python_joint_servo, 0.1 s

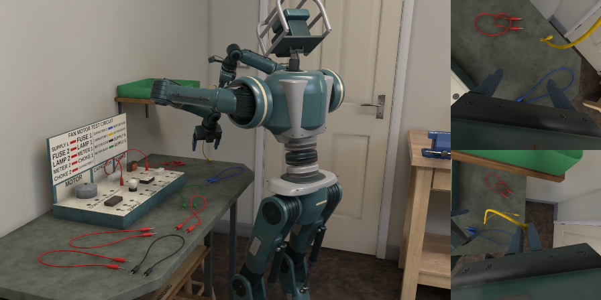R joints 94 26 -70 96 68 -100 15, 543 -90 369, 48 -1 -88, 66 -66 36, 11. L joints 96 32 -116 116 48 -55 79, 470 56 141, 50 -23 -84, -41 -91 1, 90. Torso joints 462. Base. Camera -1110 1358 701, 72 -65 -27, -67 -74 1
right.servo_j([1.636, 0.449, -1.224, 1.667, 1.191, -1.752, 0.270])
right.gripper.move(0.011)
left.servo_j([1.668, 0.552, -2.030, 2.031, 0.836, -0.953, 1.373])
left.gripper.move(0.090)
torso.move(0.462)
base.move(0.000, 0.000, 0.000)

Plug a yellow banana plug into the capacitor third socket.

right.servo_j([1.689, 0.443, -1.187, 1.639, 1.254, -1.795, 0.454])
right.gripper.move(0.000)
left.servo_j([1.637, 0.476, -2.013, 1.976, 0.815, -0.944, 1.377])
